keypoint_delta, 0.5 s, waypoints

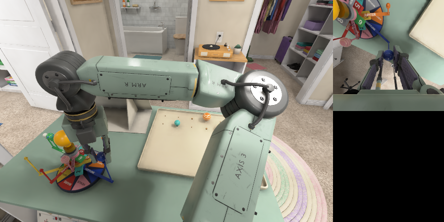R -187 364 270, 0 100 0, 95 0 33, 25. Base. Camera 532, 0 61 79, 100 0 0

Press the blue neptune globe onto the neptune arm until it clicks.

R502502503509500501491500495 B500500500
